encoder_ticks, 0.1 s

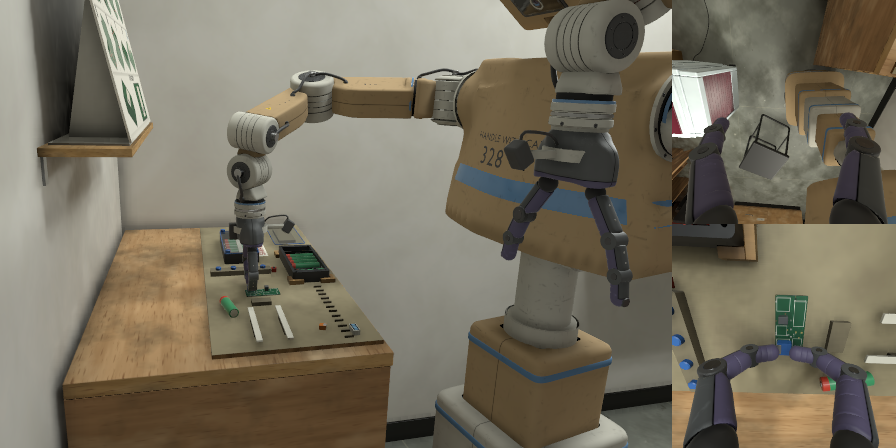R joints 93 35 -112 77 -69 6 54, 446 -330 19, 0 0 -100, 18 98 0, 10, tips 0 -13 130, 0 13 131. L joints 139 40 -112 136 -71 33 -86, 279 254 233, 0 0 -100, 0 -100 0, 126, tips 0 75 146, 0 -74 147. Torso joints 501. Base. Camera 740 640 413, -43 -87 -25, -90 43 4
3107,2447,769,2927,1259,2120,2657,10,0,-13,130,0,13,131,3635,2502,776,3591,1236,2421,1070,126,0,75,146,0,-74,147,501,0,0,2048

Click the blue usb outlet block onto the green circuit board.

3098,2449,768,2931,1270,2108,2654,0,0,0,122,0,-7,118,3635,2502,776,3590,1236,2421,1070,126,0,75,146,0,-74,147,501,0,0,2048
